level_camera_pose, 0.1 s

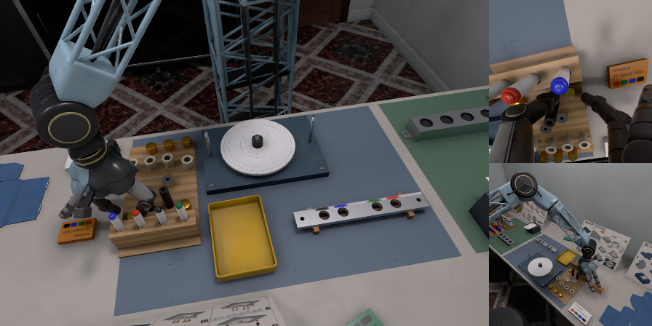R -289 577 363, 0 100 0, -99 0 12, 37, tips 0 -31 176, 30 125 157, 0 29 178, -30 125 157. Base. Camera 620, -4 77 64, 100 6 0
R428644341500600500401500512037t500500500i500500500m500500500r500500500 B500500500

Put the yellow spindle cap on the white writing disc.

R428646341500600500401500512036i500499500r500499500
